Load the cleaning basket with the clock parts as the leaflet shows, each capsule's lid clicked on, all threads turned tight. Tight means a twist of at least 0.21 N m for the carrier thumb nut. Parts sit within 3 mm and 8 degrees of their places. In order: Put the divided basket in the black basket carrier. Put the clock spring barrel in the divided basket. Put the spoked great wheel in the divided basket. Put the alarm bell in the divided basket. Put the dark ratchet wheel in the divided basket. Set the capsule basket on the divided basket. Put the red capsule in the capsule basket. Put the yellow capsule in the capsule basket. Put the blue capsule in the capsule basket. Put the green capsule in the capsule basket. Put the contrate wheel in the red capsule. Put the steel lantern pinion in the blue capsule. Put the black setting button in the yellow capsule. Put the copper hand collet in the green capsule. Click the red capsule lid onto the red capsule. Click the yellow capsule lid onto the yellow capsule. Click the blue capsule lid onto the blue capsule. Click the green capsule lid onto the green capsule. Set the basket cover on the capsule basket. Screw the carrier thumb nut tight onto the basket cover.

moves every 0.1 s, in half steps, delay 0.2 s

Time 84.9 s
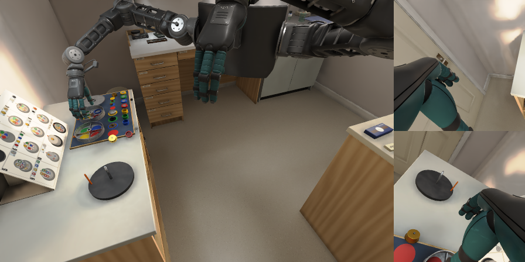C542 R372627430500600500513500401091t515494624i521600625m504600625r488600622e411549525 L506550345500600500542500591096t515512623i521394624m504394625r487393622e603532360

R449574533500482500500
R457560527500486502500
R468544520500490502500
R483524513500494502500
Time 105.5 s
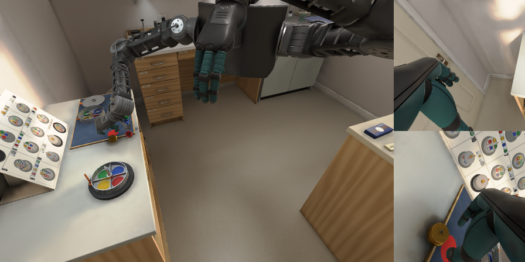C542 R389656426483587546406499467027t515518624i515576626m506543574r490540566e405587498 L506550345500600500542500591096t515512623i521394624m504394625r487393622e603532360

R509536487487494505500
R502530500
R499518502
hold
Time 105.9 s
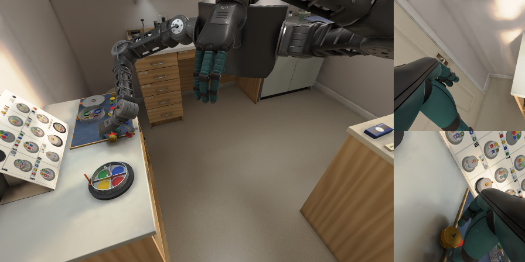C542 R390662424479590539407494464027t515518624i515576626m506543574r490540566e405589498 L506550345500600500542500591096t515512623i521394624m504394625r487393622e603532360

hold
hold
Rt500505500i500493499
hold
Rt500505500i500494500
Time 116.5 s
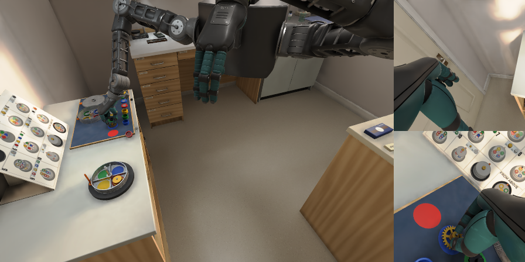C542 R381660450499600499418499443001t515534624i516557625m506544570r490540561e412546526 L506550345500600500542500591096t515512623i521394624m504394625r487393622e603533360

R535468411500526500500m500500497
R538486406502534500500t500506498i500494498m500500497r500501499
R539494408502538500500t501508498i501493497r500501498
R537494410500540500500t500509498i501491497m500501498
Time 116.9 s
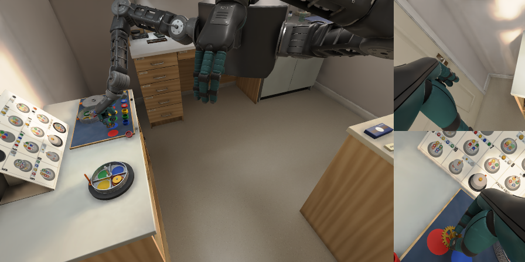C542 R387651436499600500410499457002t515534624i516558625m506544566r490541559e410549524 L506550345500600500542500591096t515512623i521394624m504394625r487393622e603532360

R534494415500540500500t501510497i502491497m500501498r500501498
R533494418500540500500t501511496i502490496
R533494418500540500500i502489496
R533496418500540502500t501511497m500500499r500501499
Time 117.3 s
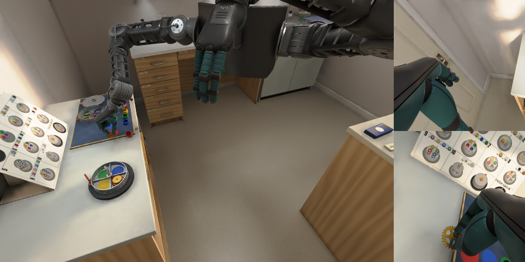C542 R395650417499600500401499485001t515535624i516557625m507545564r490542557e404572510 L506550345500600500542500591096t515512623i521394624m504394625r487393622e603532360

R533496418500540502500
R534494415500538502500e524562383
R536494413500538500500e533548378
R535494409500538500500e539534377
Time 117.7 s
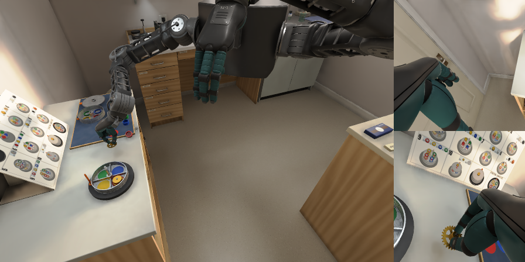C542 R402649400499600500401499514001t515535624i516557625m507545563r490543556e405592488 L506550345500600500542500591096t515512623i521394624m504394625r487393622e603532360

R537500408502536500500e535502376
R534504415500532500500e529474384
R522512439500520502500e524478422
R512524466500508500500e520498458
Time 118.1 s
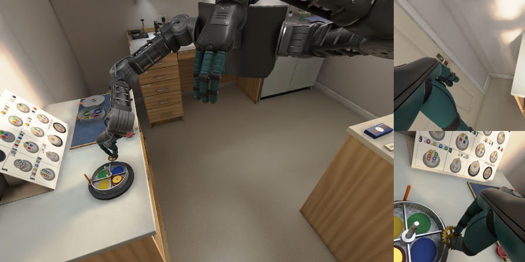C542 R410649381499600501408499540001t515535624i516557625m507545563r490543556e413598462 L506550345500600500542500591096t515512623i521394624m504394625r487393622e603532360

R507524488500502500500e511506487
Rt501509497i501491497
R500500498t501505499i500495499
Rt501504499i500496499m500500501r500499501
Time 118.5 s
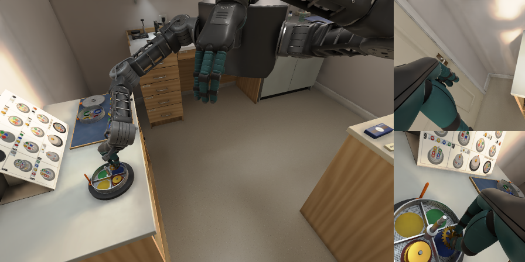C542 R413652374499600501411498546001t515535624i516557625m507545563r490543556e417596450 L506550345500600500542500591096t515512623i521394624m504394625r487393622e603532360

R500502500m500499502r500499502
R500518502
R501532504t500504499m500500502r500499502
R503536503
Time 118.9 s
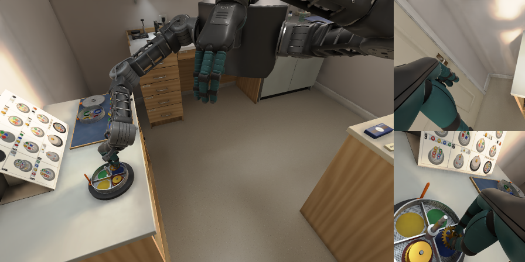C542 R413653374499600501411498546002t516534624i516558625m507544564r490543557e417596450 L506550345500600500542500591096t515512623i521394624m504394625r487393622e603532360

R500528502
R500516500
hold
hold
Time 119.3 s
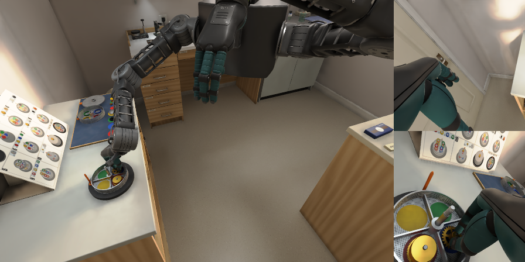C542 R413659374499600501411498546002t516534624i516558625m507545565r490542558e419598450 L506550345500600500542500591096t515512623i521394624m504394625r487393622e603532360

hold
Rt500503499i501497499
R500500500t500501500i500499500
Rt500498500i500502500
Rt500496500i499504500
Rt500489500i499511500m500500502r500499502
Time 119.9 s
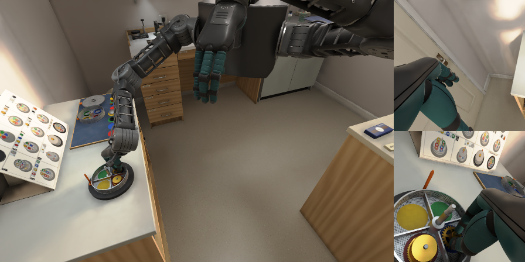C542 R413660374499600501411498546003t516534624i516559625m507545565r490542558e419599450 L506550345500600500542500591096t515512623i521394624m504394625r487393622e603532360

Rt500484500i499517500r500499504
Rm500498505r500499505
Rr500500505
Rt500496500m500500505r500500503
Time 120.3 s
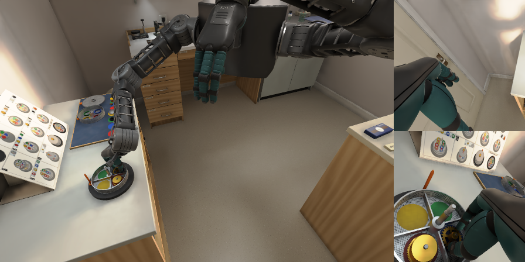C542 R413660374499600501411498546019t516523625i515570625m507545567r490541561e419599450 L506550345500600500542500591096t515512623i521394624m504394625r487393622e603532360

Rt500496500i500502500m500501504r500500502
Rt500495500
Ri500502500
R500490498i500503500
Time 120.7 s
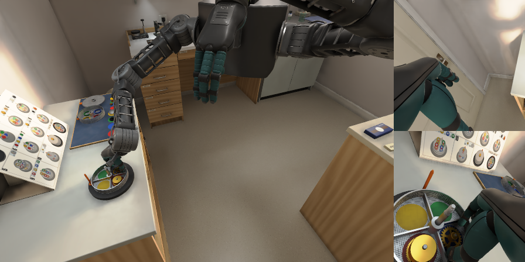C542 R413660375499600501411498546026t515519624i515576625m507544573r490540565e419599450 L506550345500600500542500591096t515512623i521394624m504394625r487393622e603532360

R500470498t501495501
R495450512
R486438534t501500500i500499500e467470533
R475448564t500502500e455462559
